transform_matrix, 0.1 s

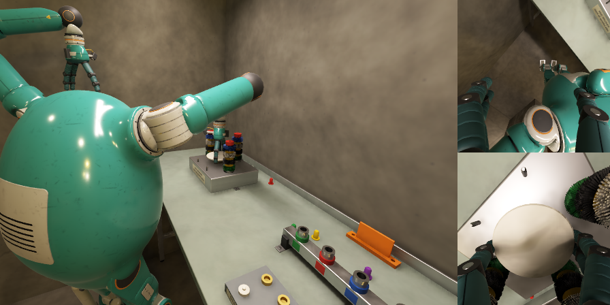R 512 -175 110, 1 0 -100, 98 17 1, 116, tips 0 -68 146, 12 65 147, -12 65 147. L 189 266 427, 0 0 -100, 0 -100 0, 126, tips 0 75 145, 12 -74 147, -12 -74 147. Base. Camera -448 -573 489, 89 32 -33, 35 -94 3
right matrix: -0.175 0.985 0.008 0.512 0.985 0.175 0.004 -0.175 0.003 0.009 -1.000 0.110; gripper: 0.116; thumb: 0.000 -0.068 0.146; index: 0.012 0.065 0.147; middle: -0.012 0.065 0.147
left matrix: 1.000 0.000 0.000 0.189 0.000 -1.000 -0.003 0.266 0.000 0.003 -1.000 0.427; gripper: 0.126; thumb: 0.000 0.075 0.145; index: 0.012 -0.074 0.147; middle: -0.012 -0.074 0.147
base: 0.000 0.000 0.000

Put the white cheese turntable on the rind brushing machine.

right matrix: -0.175 0.985 0.009 0.512 0.985 0.175 0.005 -0.174 0.003 0.009 -1.000 0.107; gripper: 0.102; thumb: 0.000 -0.062 0.147; index: 0.012 0.060 0.148; middle: -0.012 0.059 0.148
